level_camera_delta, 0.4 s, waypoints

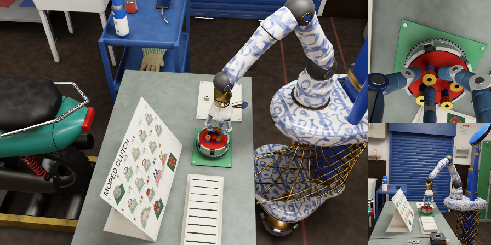R 125 1105 907, 0 100 0, -33 0 -94, 26, tips 0 -21 147, 18 11 146, -18 11 147. Base. Camera 1212, -1 76 65, 100 1 0

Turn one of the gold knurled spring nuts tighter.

R500502500500487500501t500500500i500499500m500500500 B500500500
